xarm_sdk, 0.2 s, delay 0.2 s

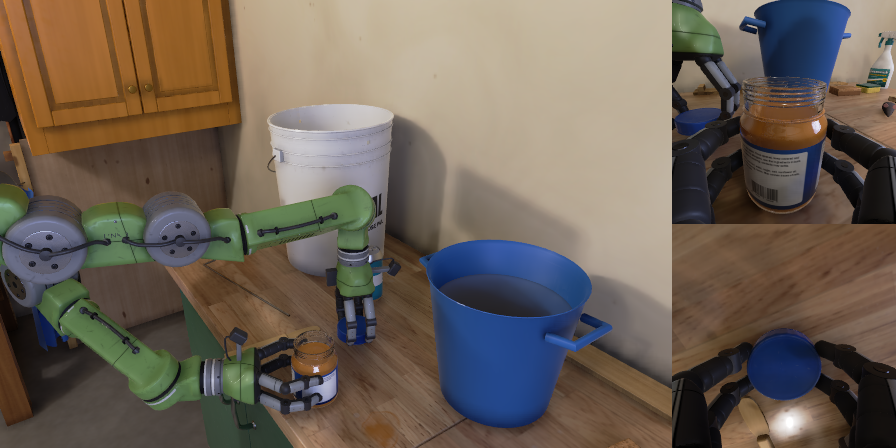R 684 -278 34, 0 0 -100, -36 -93 0, 58, tips 19 -37 146, 18 37 146, -18 37 146, -18 -36 146. L 538 -364 50, 90 -42 -8, -42 -91 0, 70, tips 18 42 146, 18 -44 146, -18 -44 146, -18 41 144. Camera 211 -991 634, 48 78 -40, 84 -54 -3
right.set_servo_cartesian([683.5, -277.8, 33.7, -180.0, 0.1, -21.0])
right.set_gripper_position(393)
right.move_thumb(18.5, -36.9, 146.2)
right.move_index(18.4, 37.4, 146.2)
right.move_middle(-18.4, 37.1, 146.3)
right.move_ring(-18.4, -36.4, 146.3)
left.set_servo_cartesian([537.8, -364.3, 49.8, 177.5, -85.6, -22.6])
left.set_gripper_position(470)
left.move_thumb(18.1, 42.0, 146.0)
left.move_index(18.4, -43.7, 146.1)
left.move_middle(-18.4, -43.8, 145.9)
left.move_ring(-18.4, 41.2, 144.4)

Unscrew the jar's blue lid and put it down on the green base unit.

right.set_servo_cartesian([684.3, -277.3, 17.0, -179.9, -0.1, -21.1])
right.set_gripper_position(292)
right.move_thumb(17.1, -19.7, 142.3)
right.move_index(21.4, 12.4, 141.2)
right.move_middle(-15.4, 12.0, 140.3)
right.move_ring(-15.4, -11.4, 140.3)
left.set_servo_cartesian([538.1, -364.6, 49.4, 173.8, -85.1, -18.9])
left.set_gripper_position(367)
left.move_thumb(18.1, 23.0, 143.0)
left.move_index(17.4, -17.5, 141.2)
left.move_middle(-19.4, -17.7, 141.9)
left.move_ring(-18.4, 15.3, 138.4)
